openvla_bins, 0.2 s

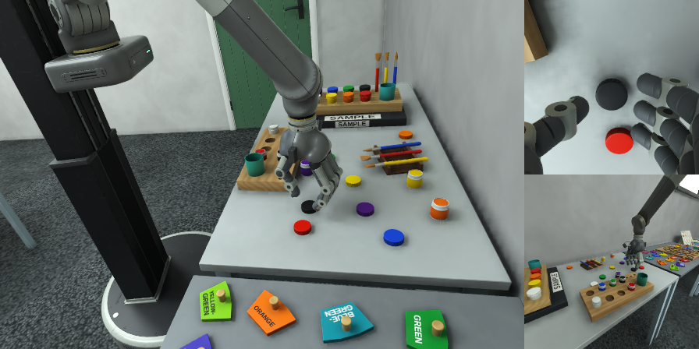R 112 43 804, 14 84 53, 86 17 -49, 46, tips 0 -36 176, 30 34 178, 0 34 178, -30 34 178. Base. Camera 530, -14 -84 -53

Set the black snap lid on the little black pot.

128 130 129 128 128 128 78 128 128 128 128 128 128 128 128 128 128 128 128 128 128 128
